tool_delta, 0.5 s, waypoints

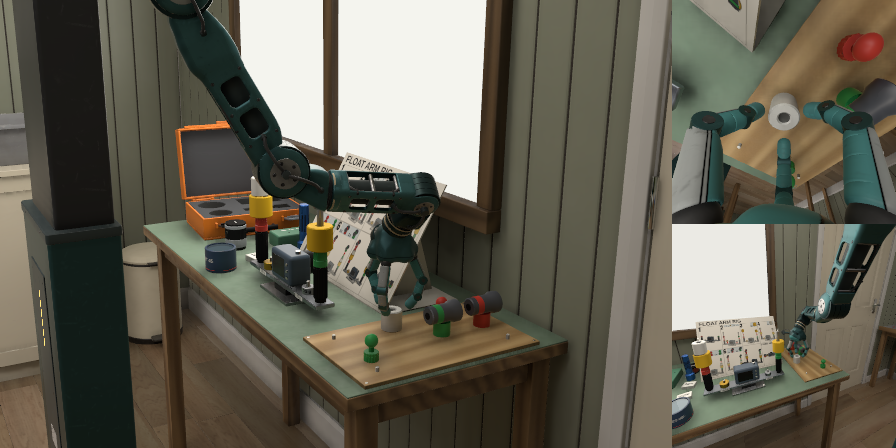R 110 579 1500, 0 100 0, 62 0 -78, 53, tips 0 -35 152, 30 17 152, -30 17 152. Base. Camera 635, 0 27 96, 100 0 0

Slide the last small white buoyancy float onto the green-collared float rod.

R500500523500500500489t500505499i493496498m507496498 B500500500
